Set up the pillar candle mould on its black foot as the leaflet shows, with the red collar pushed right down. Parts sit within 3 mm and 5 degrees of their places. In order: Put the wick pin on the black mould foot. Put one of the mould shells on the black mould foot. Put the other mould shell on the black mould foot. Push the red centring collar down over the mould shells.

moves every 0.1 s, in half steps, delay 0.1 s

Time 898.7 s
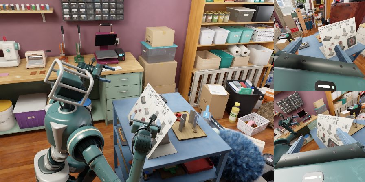C529 R516651457510517598598517487110e497715390 L464654576597520491485532406110e390706615

hold
R500498500 L500498500
R500490500e500490500 L500490500e500490500
R500480500e500480500 L500480500e500480500
R500470500e500470500 L500470500e500470500
R500462500e500462500 L500462500e500462500
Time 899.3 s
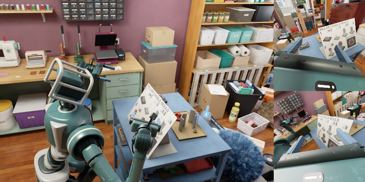C529 R516648457510517598598517487110e497711390 L464651576597520491485532406110e390702616

R500452500e501452497 L500452500e503452501
R500448500e500448496 L500448500e505448502
R500454500e501454497 L500454500e503454501
R500458500e500458500 L500458500e500458500
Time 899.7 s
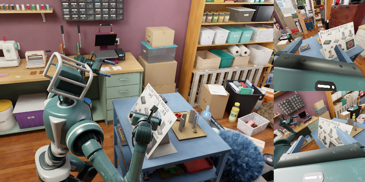C529 R516638457510517598598517487110e497700389 L464641576597520491485532406110e390692616

R500460500e500460500 L500460500e500460500
R500462500e500462500 L500460500e500462500
R500464500e500464500 L500462500e500464500
R500464500e500464500 L500464500e500464500
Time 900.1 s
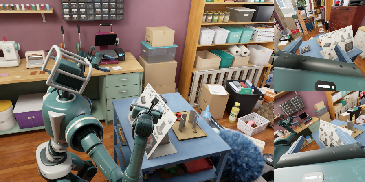C529 R516629457510517598598517487110e497692389 L464633576597520491485532406110e390684616

R500466500e501466502 L500466500e497466499
R500462500e500462500 L500462500e500462500
R500460500e500460500 L500460500e500460500
R500460500e500460500 L500462500e500462500
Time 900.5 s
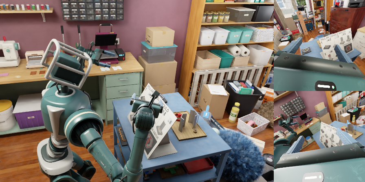C529 R516621457510517598598517487110e497684389 L464625576598520491485532406110e390676616

R500462500e500462500 L500462500e497462499
R500460500e500460500 L500458500e500460500
R500460500e501462502 L500460500e500460500
R500460500e500460500 L500460500e500460500
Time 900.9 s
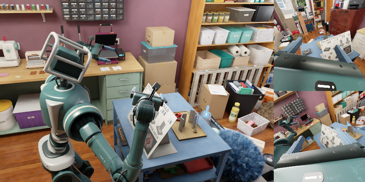C529 R516613457510517598598517487110e497675389 L464616576597520491485532406110e390667616

R500460500e500460500 L500460500e500460500
R500460500e500460500 L500460500e500460500
R500462500e500462500 L500462500e500462500
R500464500e500464500 L500464500e499464498
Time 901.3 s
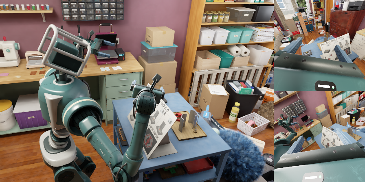C529 R516604457510517598598517487110e497667389 L464608576597520491485532406110e390659616

R500462500e500462500 L500462500e499462498
R500458500e500458500 L500458500e500460500
R500460500e501460502 L500460500e500460500
R500466500e500468504 L500468500e496468497
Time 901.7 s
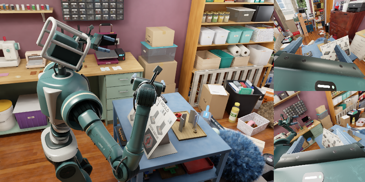C529 R516596457510517598598517487110e497659389 L464599576598520491485532406110e390651616

R500478500e499478507 L500478500e495478498
R500488500 L500488500e497490499
Le498496501
hold
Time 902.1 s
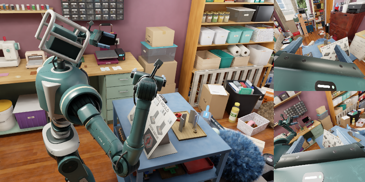C529 R516592457510517598598517487110e497656390 L464596576598520491485532406110e389648615

hold
hold
hold
B500501495
B499503487
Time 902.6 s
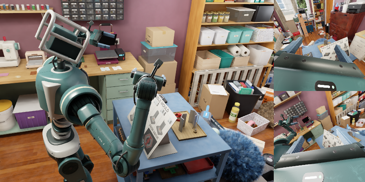C529 R516592456510517598598517487110e496656389 L465595575597520490484532406110e390647616

B499506477
B499509468
B499511459
B498513451
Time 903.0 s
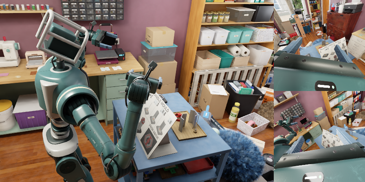C529 R511592449519517597596517478110e485656384 L470595573596520482476532408110e399647619

B498515444
B498517437
B498518430
B497519426
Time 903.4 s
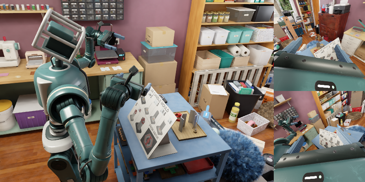C529 R499592436536517592591517461110e461656377 L481595565591520465460532414110e420647623

B497520422
B498521419
B498522417
B498523416
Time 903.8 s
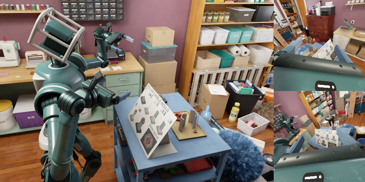C529 R479592423557517581579517441110e429656374 L492595552580520444441532426110e447647623

B497522417
B498521419
B498520421
B498520424
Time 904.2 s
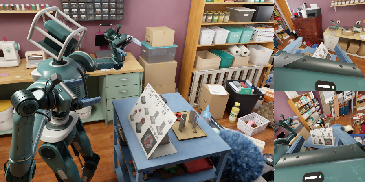C529 R457592414574517565562517424110e397656379 L500595537565520426425532442110e473647617

B498519429
B498517435
B498515442
B498513449
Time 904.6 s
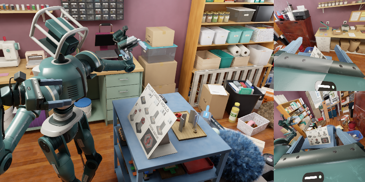C529 R438592412585517549546517413110e372656389 L504595523549520415415532458110e493647607

B498511457
B498509466
B499507475
B499504484
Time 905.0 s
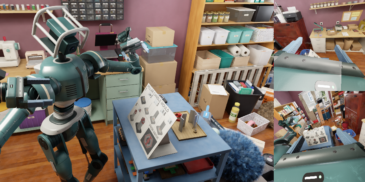C529 R427592412590517540537517409110e359656396 L505595516540520411411532468110e503647600

hold
hold
hold
hold
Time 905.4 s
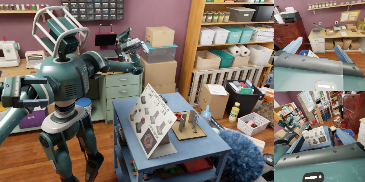C529 R426592412591517539536517408110e358656397 L505595515539520410411532469110e504647599

hold
hold
hold
Le487482533
Le472466566
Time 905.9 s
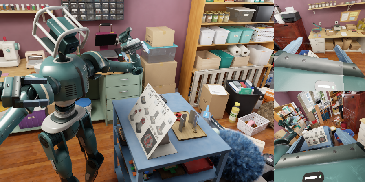C529 R426592412591517539536517408110e358656397 L505595514539520410410532469110e503646602

L499498503e463456577
Le460452570
L500498500e459454563
Le459454555
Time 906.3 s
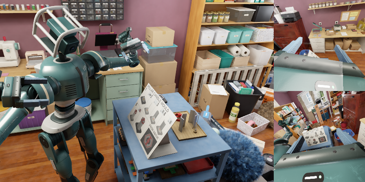C529 R426592412591517539536517408110e358656397 L505595515539521410410532469110e495637616

Le462458547
L500500500499500498500e468466535
Re502500499 L500500500e473472526
L500500500e476478520
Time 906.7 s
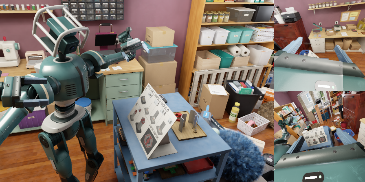C529 R426592412591517539536517408110e358656397 L505596514539520410411532469110e488629624

L501498502e481484516
Le484484512
Le485486509
hold
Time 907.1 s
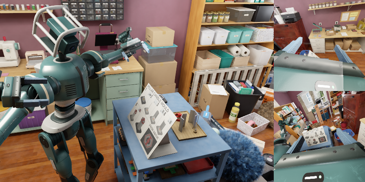C529 R426592412591517539536517408110e358656397 L505595515539520410411532469110e484625627

Le489490505
hold
Le487490506
hold
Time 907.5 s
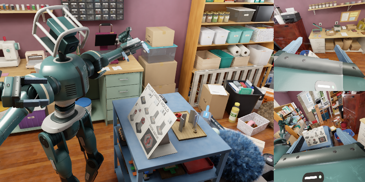C529 R426592412591517539536517408110e358656397 L505596514539520410410532469110e483624628

Le489492505
hold
hold
Le493494503
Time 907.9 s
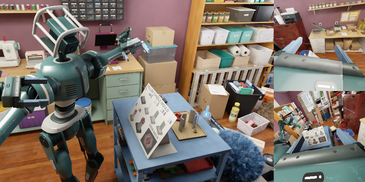C529 R426592412591517539536517408110e358656397 L505595515539520410411532469110e482622629

hold
Le491492504
hold
Le492490502
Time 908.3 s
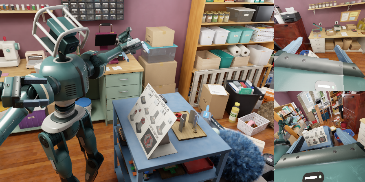C529 R426592412591517539536517408110e358656397 L505595515539520410411532469110e480621630

hold
hold
hold
hold
L523516502502492504460
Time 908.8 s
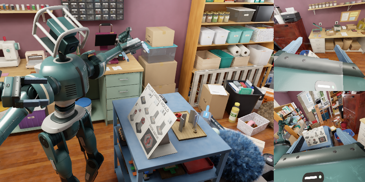C529 R426592412591517539536517408110e358656397 L505596515539520410411532469110e480620630

L549534506506484508460
L572554508510476513460
L587566510514472516460
L591572510513470518460
